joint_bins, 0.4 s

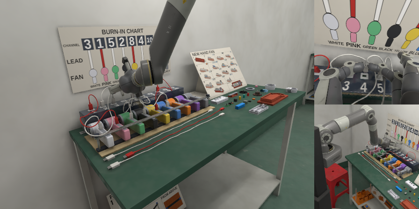R joints 23 71 16 86 33 -59 77, 856 -232 149, 84 -43 -34, -42 -90 9, 8, tips 0 -18 158, 30 95 176, 0 14 160, -30 95 176. Torso joints 904. Base. Camera 325 423 341, 45 -83 -33, -89 -45 -7

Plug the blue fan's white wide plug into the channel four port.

127 134 128 123 127 127 129 0 128 124 130 128 127 129 128 133 131 128 128 128 128 128 128 128
